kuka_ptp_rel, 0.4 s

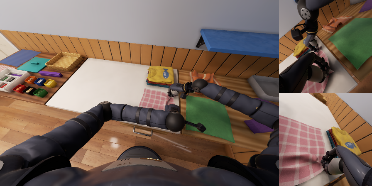R joints 51 62 -71 106 66 -42 5, 517 -236 815, 0 1 -100, 77 63 1, 0, tips 16 47 121, 24 52 124, 5 50 123, -10 43 56, -22 42 51. L joints 50 -7 -89 105 13 -95 81, 342 -199 843, 1 -8 -100, -94 35 -4, 0, tips 17 -44 122, 24 -56 125, 6 -51 123, -11 -43 56, -22 -42 51. Torso joints 674. Base. Head 0 53. Camera 124 -1 1377, 60 0 -80, 0 -100 0

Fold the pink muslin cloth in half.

R: PTP_REL {A1 1.05, A2 0.47, A3 0.63, A4 1.88, A5 -0.14, A6 -2.04, A7 1.39}
R: GRIP(0.1)
R: SET_ring({ring_x -0.3, ring_y 0.4, ring_z -1.2})
L: PTP_REL {A1 0.02, A2 0.06, A3 0.04, A4 0.10, A5 0.04, A6 -0.04, A7 -0.02}
L: GRIP(0.4)
